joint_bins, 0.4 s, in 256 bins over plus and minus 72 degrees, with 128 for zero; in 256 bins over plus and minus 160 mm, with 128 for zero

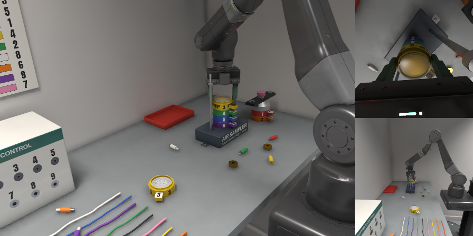R joints 15 40 86 0 55 30, 527 -195 930, 0 0 -100, -71 -70 0, 71. Torso joints 459. Base. Camera -73 635 1323, 65 -65 -40, -72 -69 -5

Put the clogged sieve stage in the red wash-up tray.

128 127 127 128 130 128 142 128 128 128 128
